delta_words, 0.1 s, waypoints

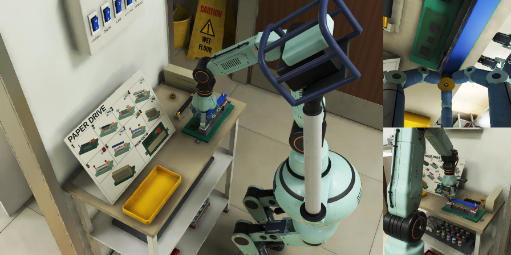R 44 1191 1173, 0 100 0, 81 0 -58, 20, tips 0 -19 132, 16 8 132, -16 8 132. Base. Camera 1272, 0 72 69, 100 0 0

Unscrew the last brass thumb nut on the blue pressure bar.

R right 0 cw 8 close 1t500499500i501501500m500501500 B500500500
